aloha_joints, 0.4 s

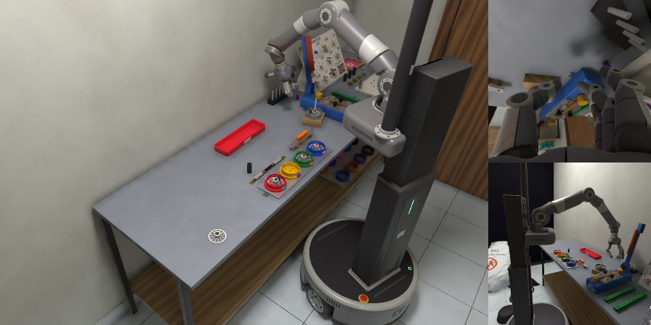R joints -6 59 4 74 -48 69 47, 695 -2 935, -8 -38 -92, 78 -60 18, 28, tips 0 -27 176, 30 65 185, 0 25 178, -30 46 189. Torso joints 876. Base. Camera -777 1211 1949, 66 -41 -62, -53 -85 0
[-0.113, 1.024, 0.070, 1.300, -0.842, 1.209, 0.822, 0.18, 0.000, -0.027, 0.176, 0.030, 0.065, 0.185, 0.000, 0.025, 0.178, -0.030, 0.046, 0.189, 0.876, 0.000, 0.000, 0.000]

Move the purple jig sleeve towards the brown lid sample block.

[-0.087, 1.073, 0.062, 1.211, -0.836, 1.240, 0.778, 0.19, 0.000, -0.027, 0.176, 0.030, 0.055, 0.184, 0.000, 0.024, 0.178, -0.030, 0.011, 0.183, 0.876, 0.000, 0.000, 0.000]
